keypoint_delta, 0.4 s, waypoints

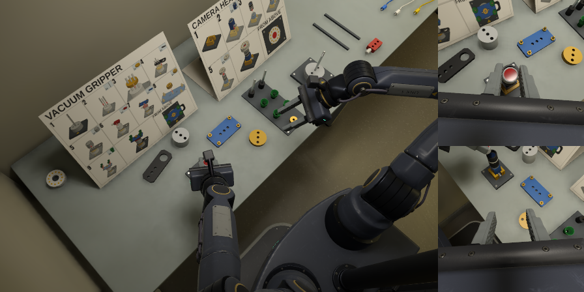R 235 849 481, -66 74 -11, -17 0 99, 46. L 19 926 378, -11 66 74, 99 0 15, 24. Base. Camera 1064, 5 91 42, 100 -6 0

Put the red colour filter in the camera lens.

R500500500 L500502503496500499505500501 B500500500
